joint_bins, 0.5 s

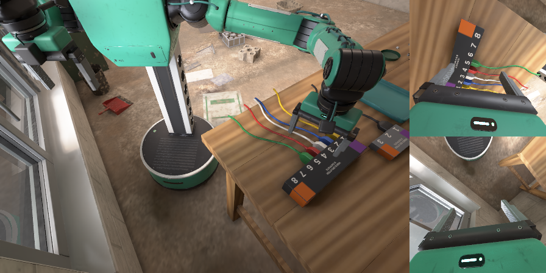R joints 114 16 -87 95 -66 97 -99, 501 18 326, 0 0 -100, 0 100 0, 110. L joints 36 77 -19 94 81 -108 -26, 497 608 151, 0 -1 -100, -57 -82 1, 110. Torso joints 608. Camera 852 408 603, -60 -15 -78, -13 99 -9

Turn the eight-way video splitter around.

128 128 128 128 128 128 128 255 132 109 114 94 105 146 66 255 128
